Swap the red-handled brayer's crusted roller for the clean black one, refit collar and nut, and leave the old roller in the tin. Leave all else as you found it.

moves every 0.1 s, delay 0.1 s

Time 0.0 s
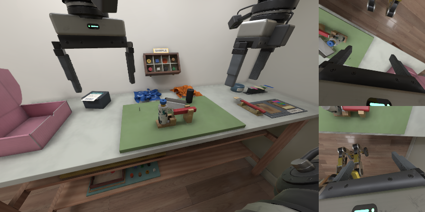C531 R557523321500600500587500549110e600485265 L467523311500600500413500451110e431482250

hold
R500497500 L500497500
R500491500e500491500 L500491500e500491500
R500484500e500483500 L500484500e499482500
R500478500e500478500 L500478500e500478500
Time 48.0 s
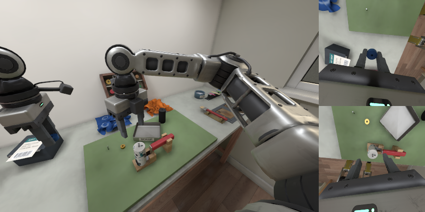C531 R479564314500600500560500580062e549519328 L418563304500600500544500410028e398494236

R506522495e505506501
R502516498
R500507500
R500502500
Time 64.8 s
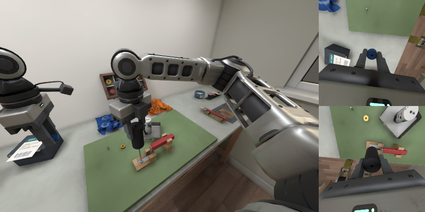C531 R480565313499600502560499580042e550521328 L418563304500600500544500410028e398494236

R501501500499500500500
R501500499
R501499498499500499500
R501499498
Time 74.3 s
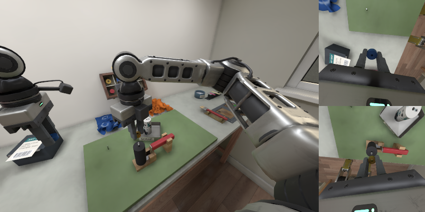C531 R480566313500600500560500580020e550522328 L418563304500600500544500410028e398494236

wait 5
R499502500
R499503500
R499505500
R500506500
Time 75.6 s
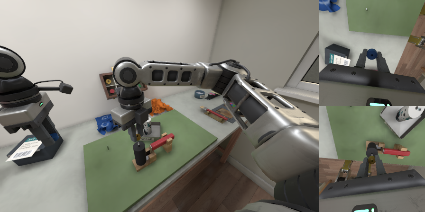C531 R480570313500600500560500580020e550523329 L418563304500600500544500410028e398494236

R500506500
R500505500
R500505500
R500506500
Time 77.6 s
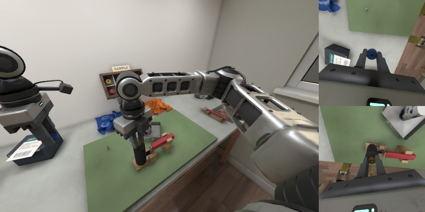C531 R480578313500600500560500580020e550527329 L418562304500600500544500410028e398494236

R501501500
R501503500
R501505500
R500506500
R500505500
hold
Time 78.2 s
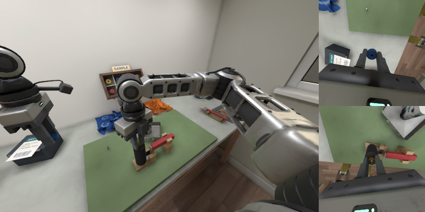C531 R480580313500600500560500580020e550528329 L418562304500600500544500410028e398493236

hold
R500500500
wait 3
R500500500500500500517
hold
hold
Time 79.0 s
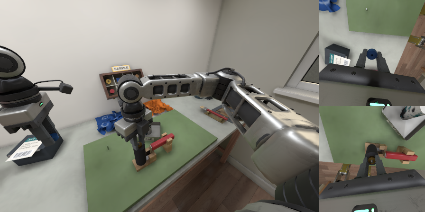C531 R480580313500600500560500580036e550528329 L418563304500600500544500410028e398494236

hold
R500498500
R500490500
R501481500 L502500500
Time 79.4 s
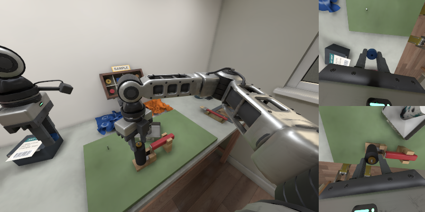C531 R480578313500600500560500580037e550528329 L418563304500600500544500410028e398494236

R505472501 L510500501
R512471505500500500523 L521500503
R526479510 L533501505
R539489514 L543502506
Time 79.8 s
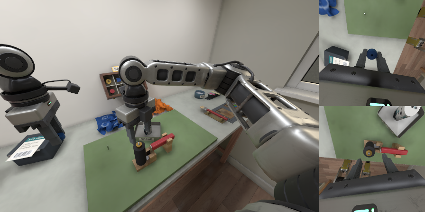C531 R486567315500600500560500580060e557524328 L427563305500600500544500410028e402493240

R547495516 L548502506e524493519
R549498517 L550502506e527493519
R550498517 L550501507e528496520
R549498517 L550501507e529498520
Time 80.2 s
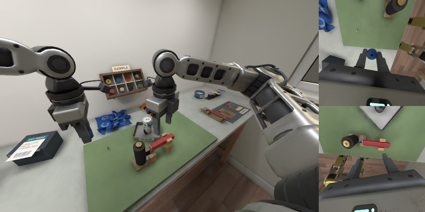C531 R508565322500600500560500580060e578526322 L449563308500600500544500410028e413490248

R549498517 L550502507e531499519
R549498517 L550502507e532501518
R548498517 L547502506e532502517
R543498516 L542502505e529503514
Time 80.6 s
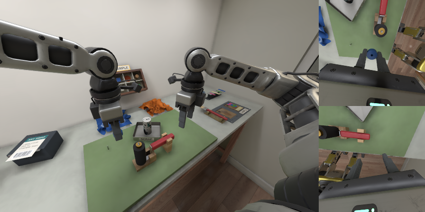C531 R529564330500600500560500580060e596530310 L470564311499600500544500410028e428490256

R532499511 L532501504e523503510
R520499507 L520501503
R508499504 L508500502
R502500501
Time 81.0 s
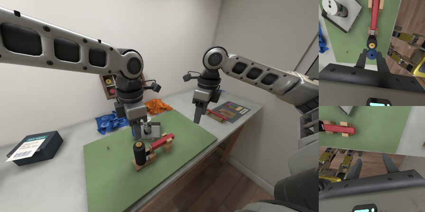C531 R539564333500600500560500580060e602531305 L480565312500600500544500410028e435491260

L500500500
hold
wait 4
L500501500
L500503500
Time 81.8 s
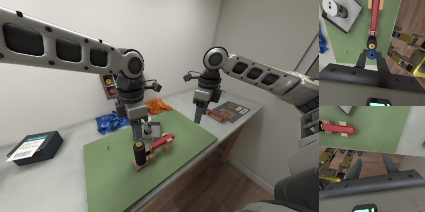C531 R539564333500600500560500580060e602531305 L480565312500600500544500410028e435492260

L500505499
L500505500
L499505500
L499506500
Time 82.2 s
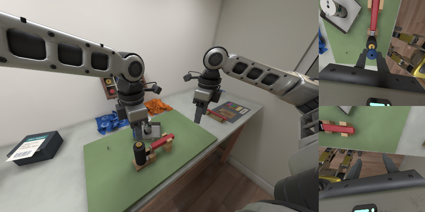C531 R539564333500600500560500580060e602531305 L480567312500600500544500410028e435492260

L500506500
L500506500
L500505500
L500505500
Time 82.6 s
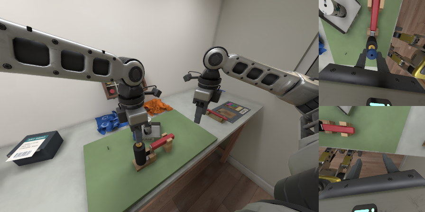C531 R539564333500600500560500580060e602531305 L480570312500600500544500410028e434493261

L500506500
L500506500
L500506500
L500505500
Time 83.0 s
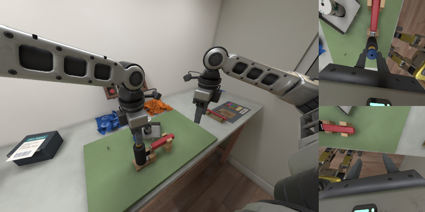C531 R539564333500600500560500580060e602531305 L480572312500600500544500410028e434494262

L500505500
L500505500
L500506500
L500506500
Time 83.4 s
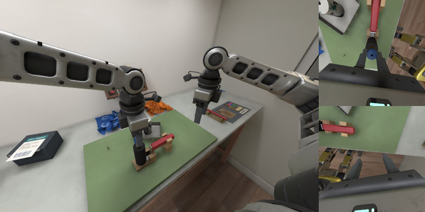C531 R539564333500600500560500580060e602531305 L480575312500600500544500410028e434495262

L500506500
L500504500
L500502500
L500500500
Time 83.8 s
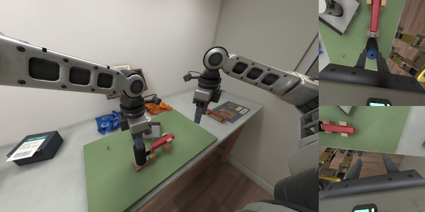C531 R539564333500600500560500580060e602531305 L480576312500600500544500410028e434496263

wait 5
L500500500500523500500
L500500501500546500500
L500500501500553500500e490513505
L500500501500554500500
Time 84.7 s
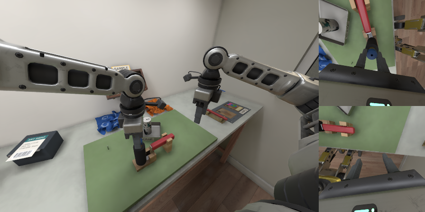C531 R539564333500600500560500580060e602531305 L480576312500600500491500400028e431500264

L500500500500555500500e492512504
L500500500500554500500
L500500500500554500500e494511504
L500500500500554500500
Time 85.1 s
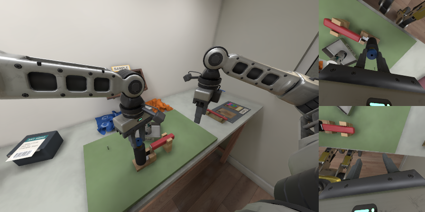C531 R539564333500600500560500580060e602531305 L480576313500600500421500439028e427505266

L500500500500554500500
L501500501500554500500e497510503
L501500501500555500500
L501500500500555500500
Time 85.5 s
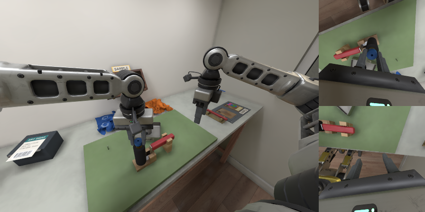C531 R539564333500600500560500580060e602531305 L480576313500600500401500517028e425511267

L501500500500554500500e498508502
L501500500500554500500
L501500500500554500500
L500500500500554500500e498507501
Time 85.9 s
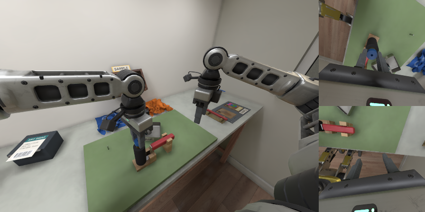C531 R539564333500600500560500580060e602531305 L481576313500600500446500584028e424515268

L500500500500555500500
L501500500500555500500
L501500500500554500500e499506501
L501500500500554500500
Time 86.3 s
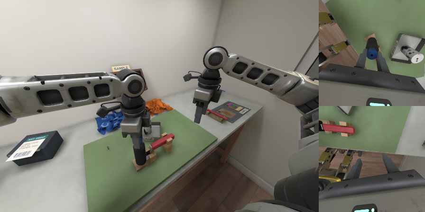C531 R539564333500600500560500580060e602531305 L481576312500600499525501597028e424518269

L500500500500554500500
L500500500500555499500e499504501
L500501500500555499500
L501500500501554500500
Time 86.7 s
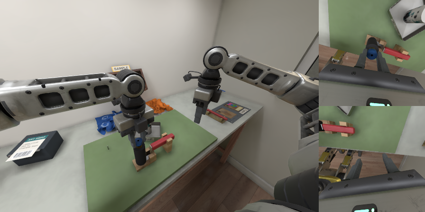C531 R539564333500600500560500580060e602531305 L480576312500600499588500547028e423521269

L501500500500554500500
L500500500500555500500e500504501
L500500500500555499500
L500500500500551499510
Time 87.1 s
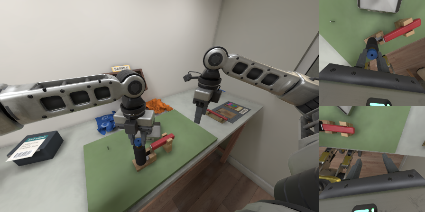C531 R539564333500600500560500580060e602531305 L480576312500600500594500466028e422523270

L500500500500531500509
L500500500500511500500
hold
L500500500500496500500
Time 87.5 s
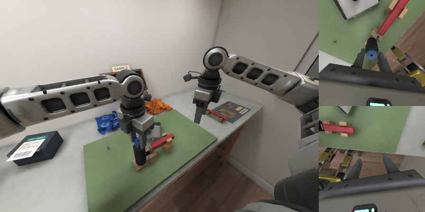C531 R539564333500600500560500580060e602531305 L480576312500600500581500441037e422525270

L500500500500476500500e500494499
L500500500500456500500
L500500500500448500500
L500501500500446500500e502495500
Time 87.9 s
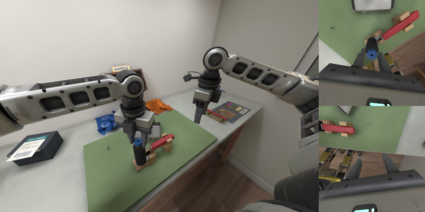C531 R539564333500600500560500580060e602531305 L480577312500600500600500492037e422523270

L500500500500445500500
L500499500500446500500
L500500500500446500500e501493499
L500500500500445500500
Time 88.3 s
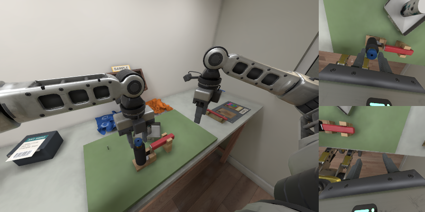C531 R539564333500600500560500580060e602531305 L480576312500600500573500568037e423520269

L500500500500445500500e502492499
L500500500500446500500
L500500500500446500500
L500500500500446500500e502492499
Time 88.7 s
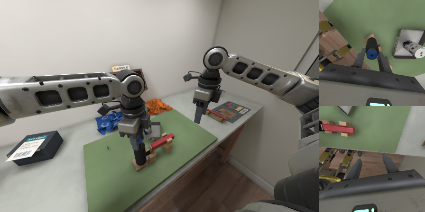C531 R539564333500600500560500580060e602531305 L480576312500600500499500600037e423517269

L500500500500446500500
L500500500500446500500e502491498
L500500500500446500500
L500500500500445500500e503491498
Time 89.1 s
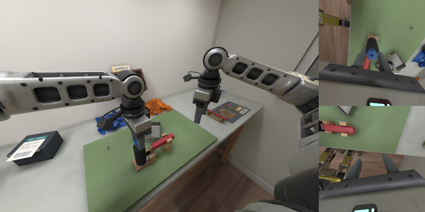C531 R539564333500600500560500580060e602531305 L480577312500600500426500567037e424514268

L500500500500445500500
L500500500500446499500e504490498
L500500500500446500500
L500500500500446500500
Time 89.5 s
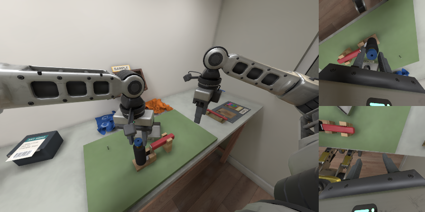C531 R539564333500600500560500580060e602531305 L480576312500600500400500491037e426509267

L500500500500446500500e505489497
L500500500500446500500
L501499500500446500500e507488497
L500500500500445499500
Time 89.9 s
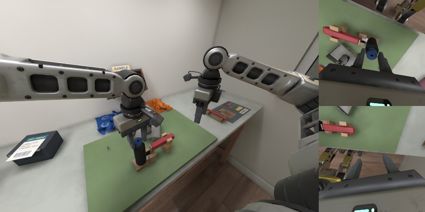C531 R539564333500600500560500580060e602531305 L481576312500600500439500421037e428504266

L500500500500445500500e508487496
L500500500500446500500
L500500500500446500500
L500500500500450500500e510488495
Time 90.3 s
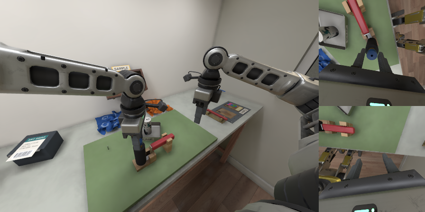C531 R539564333500600500560500580060e602531305 L480577312500600500518500402037e432500264

L500500501500469500500
L500499500500489500500
hold
L500500500500501500486
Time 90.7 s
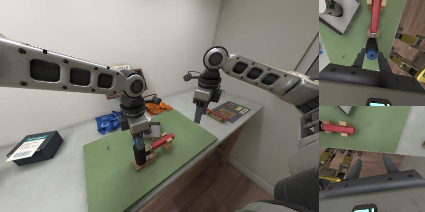C531 R539564333500600500560500580060e602531305 L480576312500600500545500411037e434497263

hold
hold
hold
L500500500500500500493
L500500500500500500504
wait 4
L500500500500523500500
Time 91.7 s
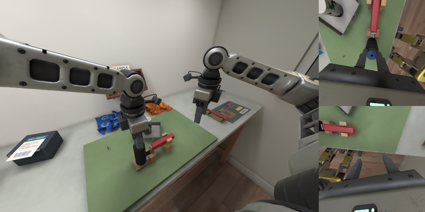C531 R539564333500600500560500580060e602531305 L480576312500600500544500410028e434497263

L500500500500546500500e491510504
L500500500500553500500
L500500500500554500500
L500500500500554500500e492512504
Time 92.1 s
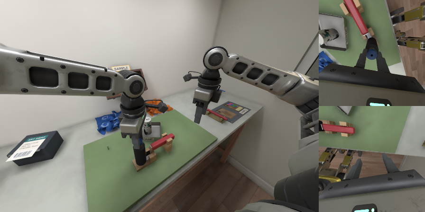C531 R539564333500600500560500580060e602531305 L480577312500600500471500404028e429503265

L500500500500554500500
L500500500500554500500e494511503
L500500500500555500500
L500500500500555500500e496510503
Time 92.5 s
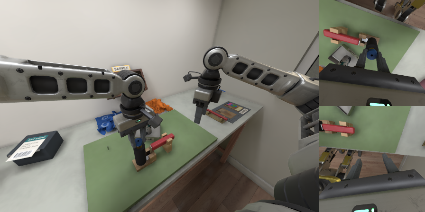C531 R539564333500600500560500580060e602531305 L480576312500600500410500457028e426508266

L500500500500554500500
L501500500500554500500
L500500500500554500500e497509502
L500500500500554500500
